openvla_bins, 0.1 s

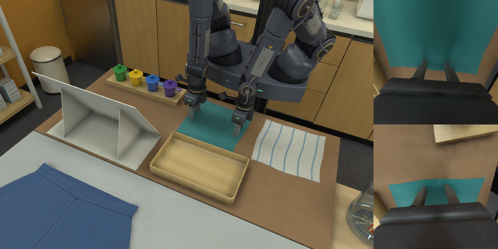R 34 -52 1226, -3 72 69, 49 -59 64, 47. L 213 20 1157, -3 72 69, 48 -59 64, 45. Base. Camera 822, 3 -73 -69

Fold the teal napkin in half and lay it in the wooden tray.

128 129 128 128 128 128 108 128 129 129 128 128 128 103 128 128 128
